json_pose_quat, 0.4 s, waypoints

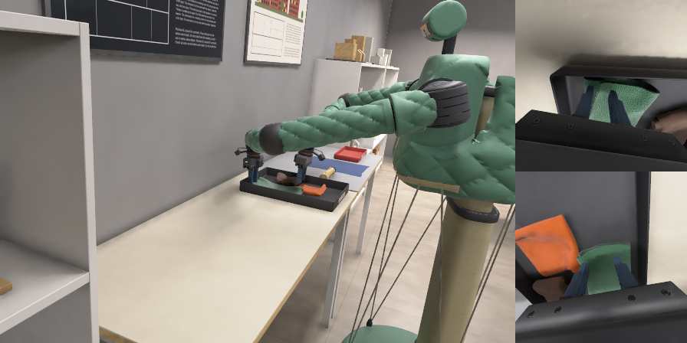R 549 -206 92, 7 -2 -100, 16 99 0, 45. L 780 -219 43, -6 -3 -100, -33 -94 5, 28. Base. Camera 324 1551 618, 23 -93 -28, -96 -26 8
{"right": {"position": [0.549, -0.206, 0.092], "rotation": [0.037, 0.078, 0.996, -0.005], "gripper": 0.045}, "left": {"position": [0.780, -0.219, 0.043], "rotation": [0.020, 0.985, -0.167, -0.026], "gripper": 0.028}, "base": [0.000, 0.000, 0.000]}

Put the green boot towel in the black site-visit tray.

{"left": {"position": [0.781, -0.221, 0.031], "rotation": [0.011, 0.986, -0.167, -0.022]}}
